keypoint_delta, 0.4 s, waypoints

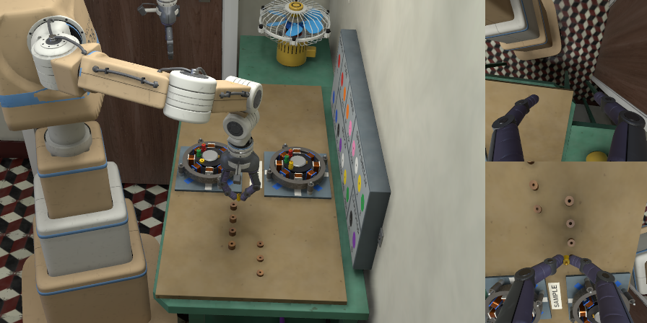R 24 1129 1149, 0 100 0, -99 0 13, 6, tips 0 -11 146, 0 11 146. L -195 1063 1733, 0 100 0, -15 0 99, 89, tips 0 53 146, 0 -52 147. Base. Camera 2049, 2 66 75, 100 -3 0

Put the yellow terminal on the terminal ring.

R449488582493501509506501490t500508496i500487494 L500500500499500504501500496t500501500i500500500 B500500500
